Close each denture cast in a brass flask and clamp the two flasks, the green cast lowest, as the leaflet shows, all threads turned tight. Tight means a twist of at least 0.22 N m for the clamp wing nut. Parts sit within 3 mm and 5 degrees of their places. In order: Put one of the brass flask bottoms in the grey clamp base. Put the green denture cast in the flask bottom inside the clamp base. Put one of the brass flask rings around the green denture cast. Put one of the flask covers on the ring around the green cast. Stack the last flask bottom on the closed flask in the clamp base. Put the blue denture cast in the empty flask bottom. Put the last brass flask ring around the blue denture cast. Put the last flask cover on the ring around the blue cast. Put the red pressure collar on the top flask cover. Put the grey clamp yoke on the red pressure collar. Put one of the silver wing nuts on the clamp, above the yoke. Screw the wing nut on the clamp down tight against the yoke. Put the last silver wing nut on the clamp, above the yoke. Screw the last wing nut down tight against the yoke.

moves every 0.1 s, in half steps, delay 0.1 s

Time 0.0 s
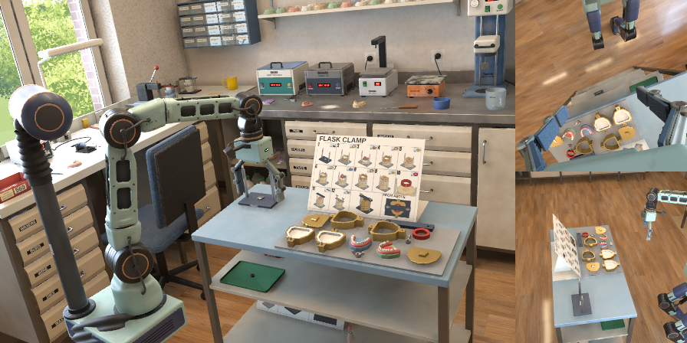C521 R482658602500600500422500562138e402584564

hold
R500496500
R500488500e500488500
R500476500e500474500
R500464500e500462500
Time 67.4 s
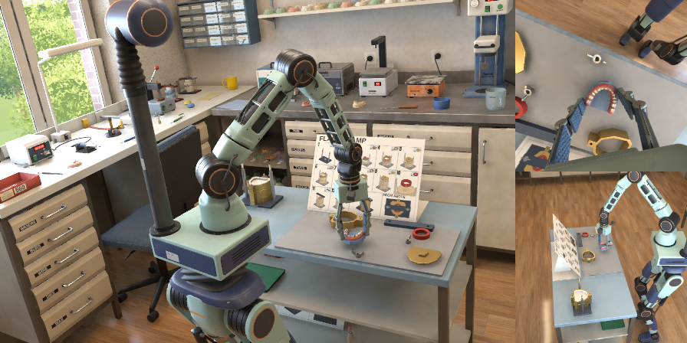C521 R551712635500600500401500487073e517568604

R429436572
R427436577
R427438582501502502500
R425442586
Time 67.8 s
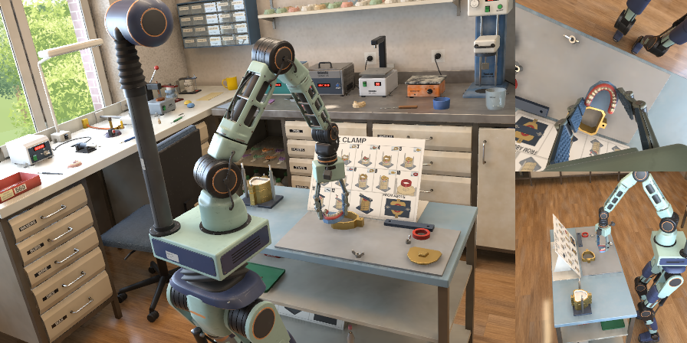C521 R536698651501600500401501487073e503559610

R426444587
R428448591
R429452593
R430458594500502500500
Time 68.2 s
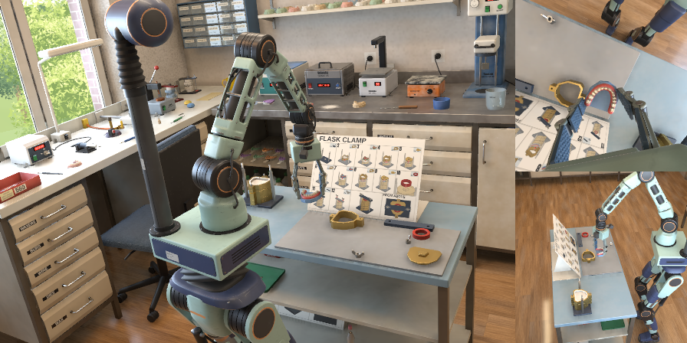C521 R520686670500600500401500488073e492554614

R430460599
R433464599
R432466602
R433472604
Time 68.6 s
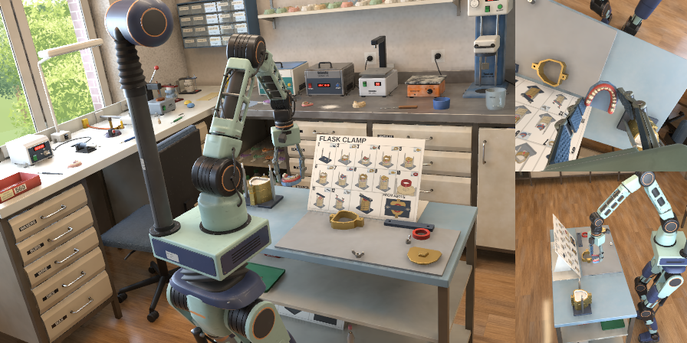C521 R505678692500600500401500489073e485555623

R434476608
R437482606502502499500
R438484608
R437486611
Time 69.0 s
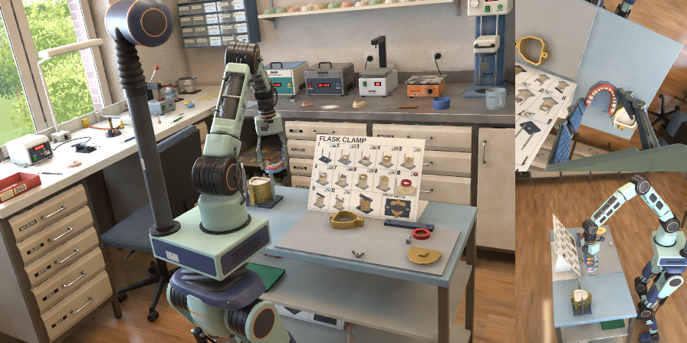C521 R490673715501600499401501490073e481562635

R440492612503500501500
R449496599
R458498587
R470498564
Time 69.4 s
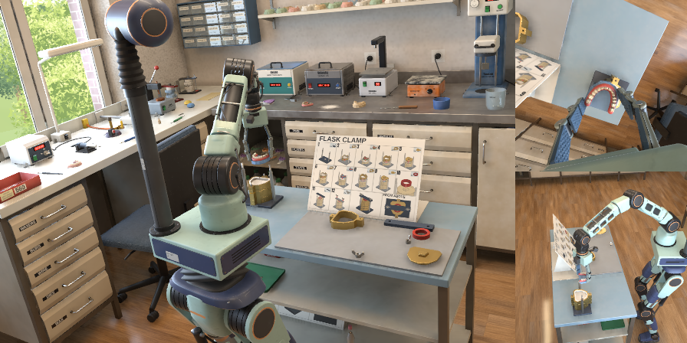C521 R478671737500600499401500490073e476575651

R480498544
R490498522
hold
hold
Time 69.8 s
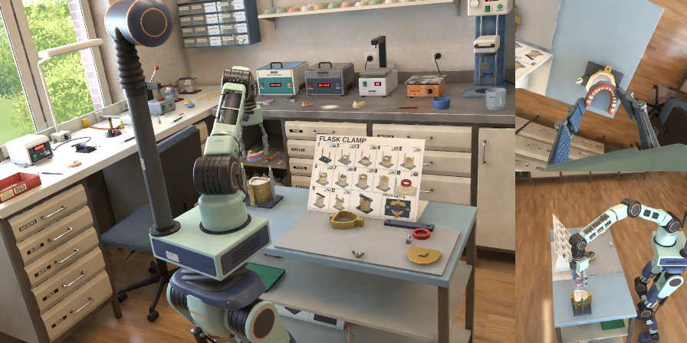C521 R474671745500600500401501490073e472584658

hold
hold
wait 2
R502510499
R502526499
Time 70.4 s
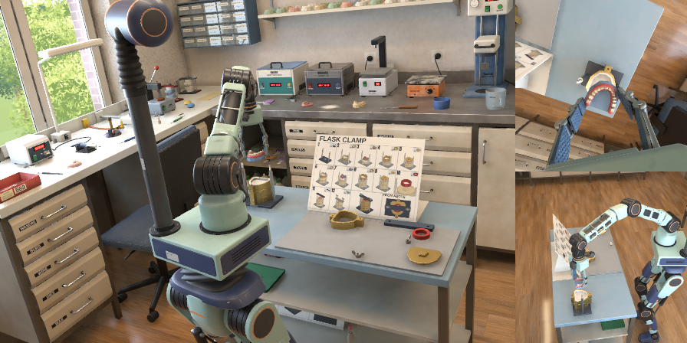C521 R474671745500600501401500490073e472584658

R502548499
R500566500
R500580500
R500578500500500500500
